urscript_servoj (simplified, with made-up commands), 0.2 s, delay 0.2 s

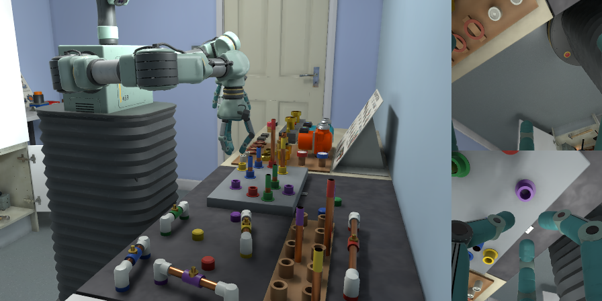R joints 94 23 -92 100 -121 107 33, 486 -61 151, 1 1 -100, -98 -18 -1, 29, tips 0 -23 147, 19 11 147, -19 11 147. L joints 112 68 -97 135 -113 115 -61, 334 305 216, 0 0 -100, 0 -100 0, 142, tips 0 82 147, 71 -41 147, -71 -41 147. Torso joints 326. Base. Camera 857 -1140 441, -33 91 -25, 94 34 0
right: servoj([1.6446, 0.3957, -1.6130, 1.7453, -2.1086, 1.8597, 0.5750])
right: rq_move(203)
right: set_thumb([0.000, -0.023, 0.147])
right: set_index([0.019, 0.011, 0.147])
right: set_middle([-0.019, 0.011, 0.147])
left: servoj([1.9563, 1.1898, -1.6960, 2.3522, -1.9727, 2.0050, -1.0721])
left: rq_move(0)
left: set_thumb([0.000, 0.082, 0.147])
left: set_index([0.071, -0.041, 0.147])
left: set_middle([-0.071, -0.041, 0.147])
set_torso([0.326])
set_base([0.000, 0.000, 0.0000])

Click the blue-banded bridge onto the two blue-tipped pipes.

right: servoj([1.6926, 0.6562, -1.6332, 1.8930, -2.0788, 1.8664, 0.4573])
right: rq_move(176)
right: set_thumb([0.000, -0.030, 0.147])
right: set_index([0.026, 0.015, 0.147])
right: set_middle([-0.026, 0.016, 0.146])
set_base([0.000, 0.000, -0.0002])
